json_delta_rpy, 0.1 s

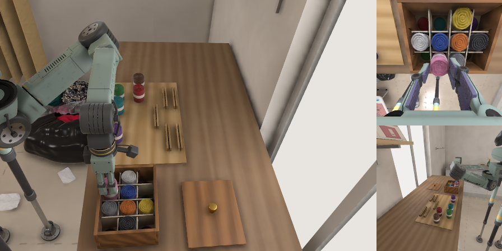R 522 -162 128, 0 0 -100, 0 -100 0, 43. Base. Camera 627 -675 887, 13 68 -72, 99 -10 8

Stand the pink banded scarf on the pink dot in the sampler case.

{"arm": {"position": {"x": -0.1, "y": -0.1, "z": -7.6}, "grip": 0.31}}
